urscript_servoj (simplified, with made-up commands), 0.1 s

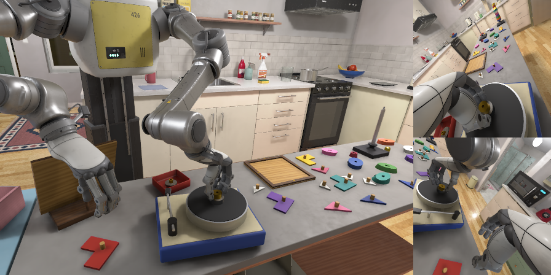R joints 42 73 -56 107 -123 44 -148, 581 -301 182, 0 0 -100, 94 34 0, 49, tips 13 18 134, 25 83 135, 7 83 135, -11 84 131. L joints 82 2 -101 55 87 -98 171, 653 -20 123, 1 0 -100, 17 -98 0, 33, tips 14 -26 134, 25 -75 135, 7 -75 135, -11 -76 132. Torso joints 847. Camera 1049 -419 504, -69 62 -37, 66 75 3
right: servoj([0.7355, 1.2776, -0.9851, 1.8654, -2.1528, 0.7675, -2.5869])
right: rq_move(135)
right: set_thumb([0.013, 0.018, 0.134])
right: set_index([0.025, 0.083, 0.135])
right: set_middle([0.007, 0.083, 0.135])
right: set_ring([-0.011, 0.084, 0.131])
left: servoj([1.4246, 0.0331, -1.7553, 0.9642, 1.5207, -1.7108, 2.9843])
left: rq_move(173)
left: set_thumb([0.014, -0.026, 0.134])
left: set_index([0.025, -0.075, 0.135])
left: set_middle([0.007, -0.075, 0.135])
left: set_ring([-0.011, -0.076, 0.132])
set_torso([0.847])

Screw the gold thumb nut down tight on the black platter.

right: servoj([0.7360, 1.2782, -0.9850, 1.8666, -2.1521, 0.7683, -2.5864])
right: rq_move(134)
left: servoj([1.4011, -0.0003, -1.7087, 0.8624, 1.5337, -1.7564, 3.0068])
